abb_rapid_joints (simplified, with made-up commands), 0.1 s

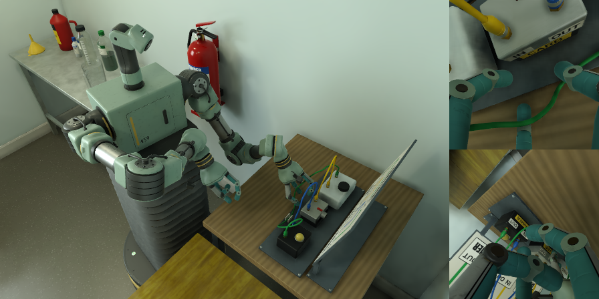R joints 101 -2 -108 126 -159 105 161, 414 83 951, 59 13 -79, -44 88 -18, 25, tips 0 28 103, 10 5 146, -20 11 146. L joints 17 16 6 120 55 -134 148, 508 361 845, 52 20 -83, 24 -97 -8, 52, tips 0 45 147, 20 -12 147, -29 -17 147. Torso joints 358. Base. Camera 1003 -361 1890, -58 43 -69, 63 78 -4
T_ROB_R: MoveAbsJ [100.8,-2.0,-108.0,125.9,-159.0,105.2,160.8], v10, fine, tool0;
T_ROB_R: g_MoveTo 25.4;
T_ROB_R: Set_thumb [0.0,28.2,102.6];
T_ROB_R: Set_index [9.8,5.3,146.4];
T_ROB_R: Set_middle [-19.9,10.9,146.4];
T_ROB_L: MoveAbsJ [17.4,15.6,6.1,120.2,55.2,-134.2,148.3], v10, fine, tool0;
T_ROB_L: g_MoveTo 52.0;
T_ROB_L: Set_thumb [0.0,45.2,146.8];
T_ROB_L: Set_index [20.1,-11.6,147.0];
T_ROB_L: Set_middle [-29.1,-17.0,146.8];
Set_torso [357.8];
Set_base [0.0,0.0,0.0];

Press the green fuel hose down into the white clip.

T_ROB_R: g_MoveTo 25.6;
T_ROB_R: Set_thumb [0.0,28.1,102.6];
T_ROB_R: Set_index [10.1,5.5,146.5];
T_ROB_R: Set_middle [-20.0,11.1,146.3];
T_ROB_L: MoveAbsJ [17.0,14.7,9.2,122.3,60.1,-136.1,148.9], v150, fine, tool0;
T_ROB_L: g_MoveTo 51.8;
T_ROB_L: Set_thumb [0.0,45.0,146.8];
T_ROB_L: Set_index [20.2,-11.7,147.0];
T_ROB_L: Set_middle [-29.2,-17.0,146.7];
Set_base [0.0,0.1,0.0];
